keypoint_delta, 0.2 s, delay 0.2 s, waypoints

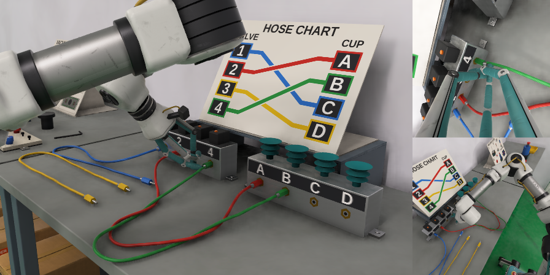R -17 364 1001, 55 73 41, -59 69 -42, 30, tips 0 17 190, -14 -19 188, 20 11 192. Base. Camera 1230, 0 29 96, 100 -1 0

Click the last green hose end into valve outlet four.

R503500497530466519472533478t500518488i471494481m524463475 B500501500
